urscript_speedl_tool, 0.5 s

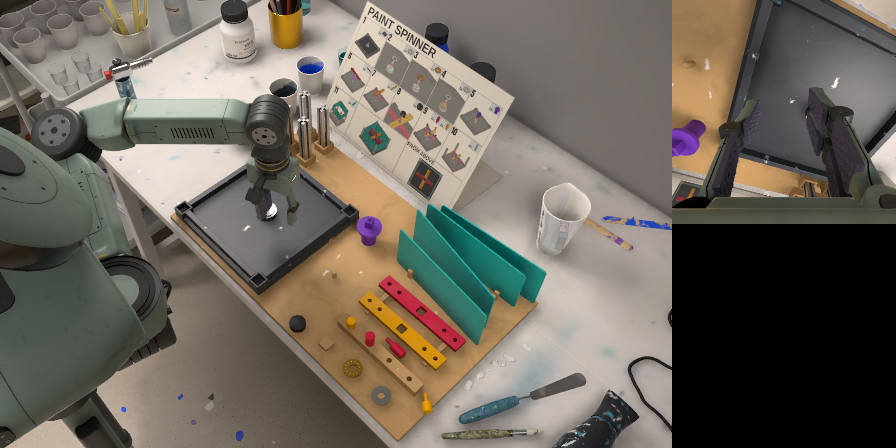R -122 1077 851, -1 100 0, -91 0 42, 49. Camera 1195, -1 80 61, 100 1 0

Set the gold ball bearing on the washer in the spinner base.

speedl(in_tool([0.141, -0.177, 0.013, 0.00, -0.01, 0.01]), a=5)
rq_move(149)
